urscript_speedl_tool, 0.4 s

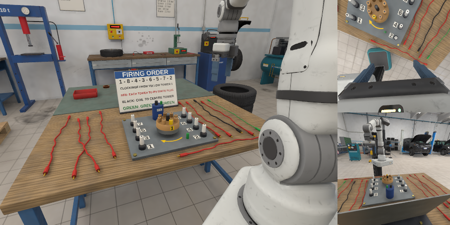R 211 145 692, 0 100 0, 65 0 76, 110. Base. Camera 475, 0 40 91, 100 0 0

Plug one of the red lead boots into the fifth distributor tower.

speedl(in_tool([0.000, 0.000, 0.000, 0.00, 0.00, 0.00]), a=5)
rq_move(0)
set_base([0.192, 0.002, 0.081])
